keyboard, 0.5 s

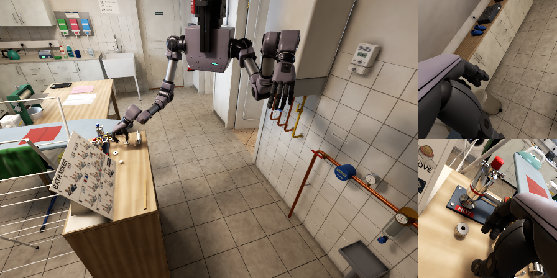R -546 744 1049, -1 100 0, -99 -1 -13, 42, tips 15 18 124, 23 75 125, 5 75 125, -11 40 66, -27 37 59. L 261 301 721, 0 100 0, 27 0 96, 96, tips 15 12 123, 26 -105 124, 5 -106 125, -16 -106 122, -40 -102 103. Base. Camera 831, 1 57 82, 100 -3 0

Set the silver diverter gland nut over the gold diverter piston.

R> d18 f22 s6 e21
